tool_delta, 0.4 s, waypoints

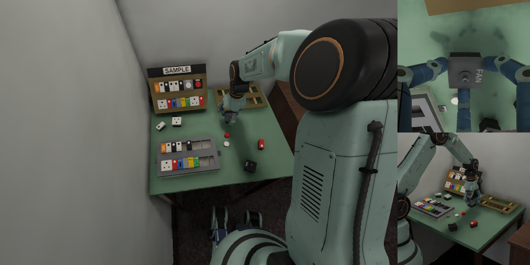R 147 595 431, 0 100 0, 87 -1 -50, 44, tips 0 -29 146, 28 18 146, -23 14 146. Base. Camera 666, 0 87 50, 100 0 0

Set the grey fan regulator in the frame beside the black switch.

R433476470501501431485t500515494i481487492m517490492 B500500500
